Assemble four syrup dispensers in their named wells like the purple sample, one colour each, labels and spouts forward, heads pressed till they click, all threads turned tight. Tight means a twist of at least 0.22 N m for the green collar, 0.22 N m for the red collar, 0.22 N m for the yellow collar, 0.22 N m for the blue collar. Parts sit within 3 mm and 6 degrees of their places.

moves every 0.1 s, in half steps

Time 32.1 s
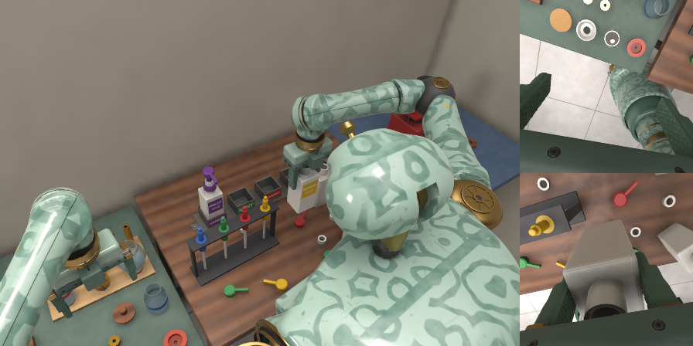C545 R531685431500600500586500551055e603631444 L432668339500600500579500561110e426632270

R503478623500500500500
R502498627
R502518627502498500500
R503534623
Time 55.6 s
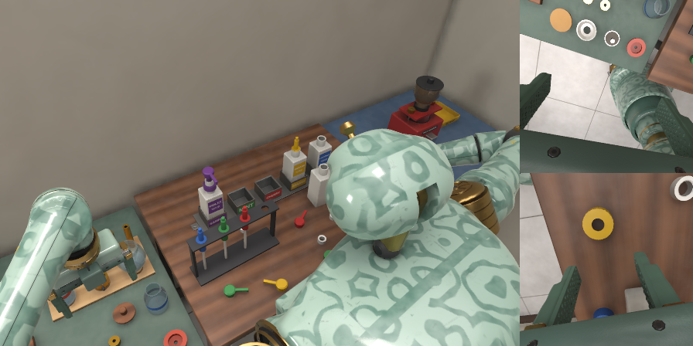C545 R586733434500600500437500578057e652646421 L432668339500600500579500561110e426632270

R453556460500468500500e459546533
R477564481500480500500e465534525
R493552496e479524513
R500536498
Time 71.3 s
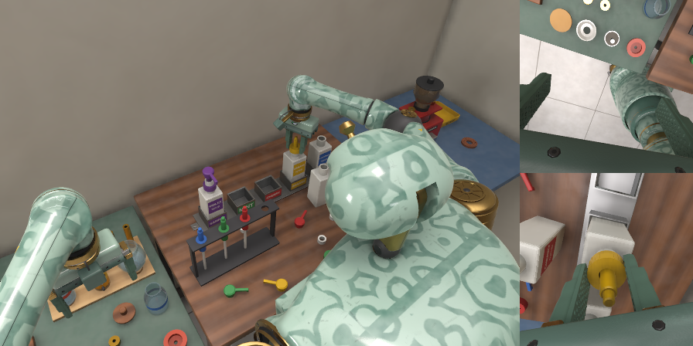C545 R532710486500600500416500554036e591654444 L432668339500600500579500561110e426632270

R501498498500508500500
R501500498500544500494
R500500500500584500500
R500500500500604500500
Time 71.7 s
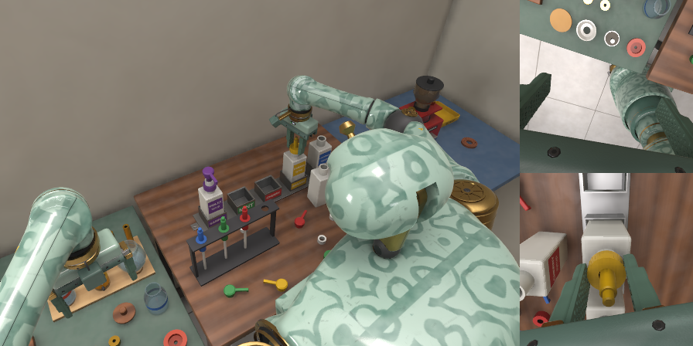C545 R532710486500600500437500578036e591653444 L432668339500600500579500561110e426632270

R500500498500608500500e501482504
R501500498498608500500
R501500498498608500500
R502500500498608500500
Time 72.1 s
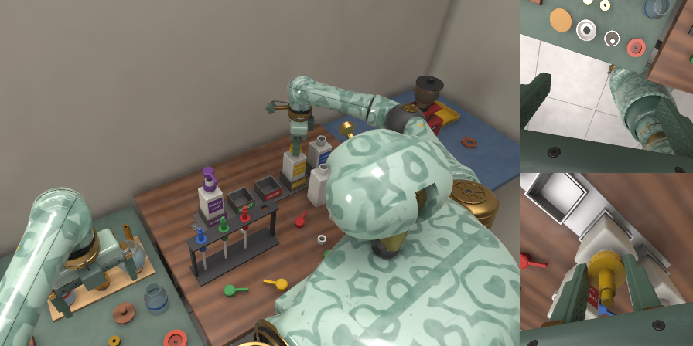C545 R532710486500600501513499599036e592650445 L432668339500600500579500561110e426632270

R500500498498608500500
R500500498498608500500
R500498498498606500500
R499500496497608503500
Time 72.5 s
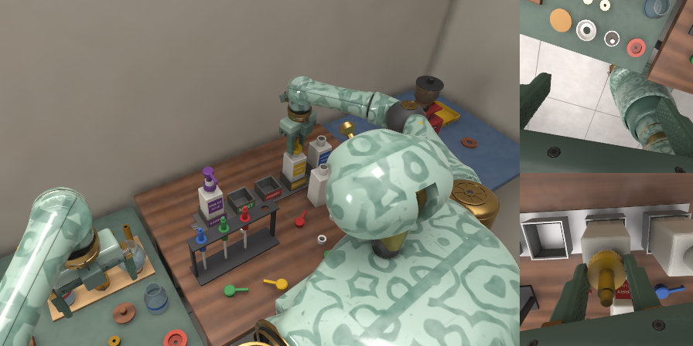C545 R532710486501600501581498559036e591648445 L432668339500600500579500561110e426632270

R499500496497608503500e498482500
R500498498499606502500
R498498499499606502500
R498498499499606502500
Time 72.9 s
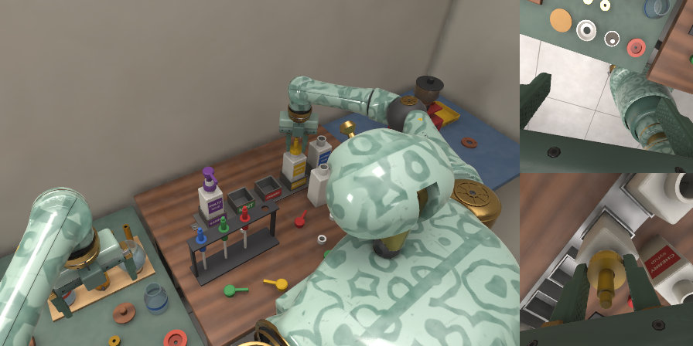C545 R532710486501600500598499482036e591644445 L432668339500600500579500561110e426632270

R498500499499608502500
R498500499500608502500
R500500498500600500500
R500500500500562500500
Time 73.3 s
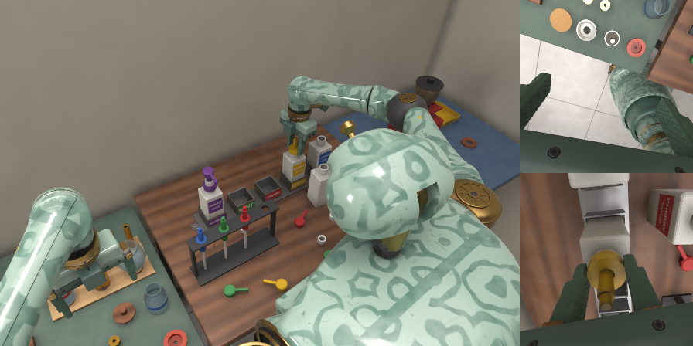C545 R532710486500600500556500417036e590642445 L432668339500600500579500561110e426632270

R500500500500522500500
hold
hold
R500500500500500500514
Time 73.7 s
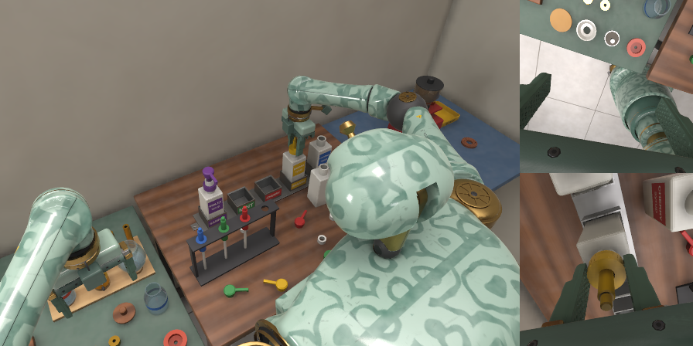C545 R532710486500600500548500412036e590642445 L432668339500600500579500561110e426632270

hold
hold
hold
R502498500500492500500
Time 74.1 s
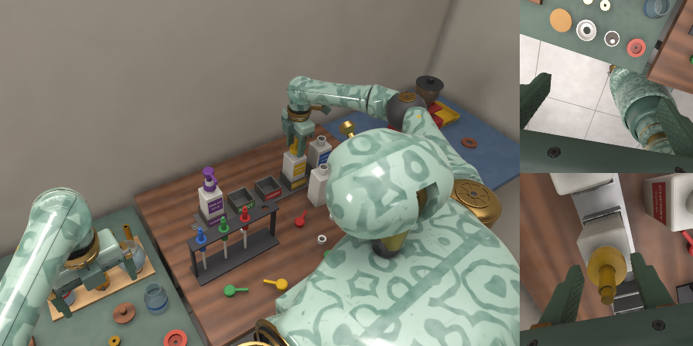C545 R532710486500600500548500412050e590642445 L432668339500600500579500561110e426632270

R502498500500452502500
R502500500500408502500e504506501
R500498498500388500500
R500498498502384500500
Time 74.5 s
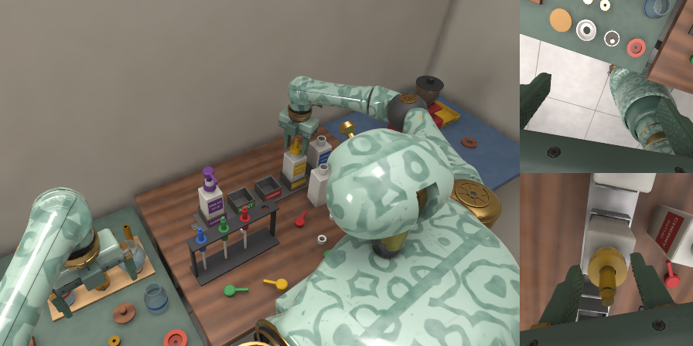C545 R532710486500600500588500452050e590643445 L432668339500600500579500561110e426632270

R500498500500384500500
R502498500500384500500
R502500500500384500500
R502500500500384500500
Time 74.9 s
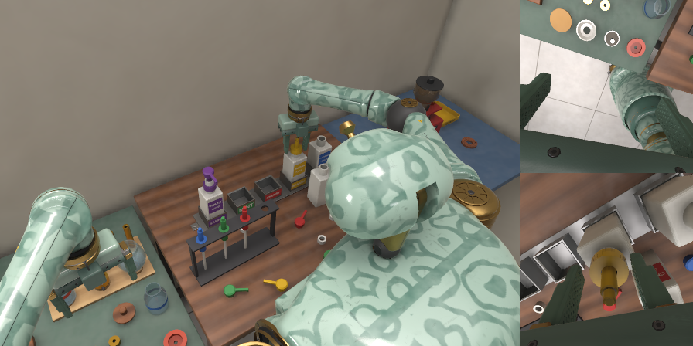C545 R532710486500600500593500537050e591647445 L432668339500600500579500561110e426632270

R500500500500384500500
R500498500502384501500e504508499
R500498500502384501500
R502498500500386500500
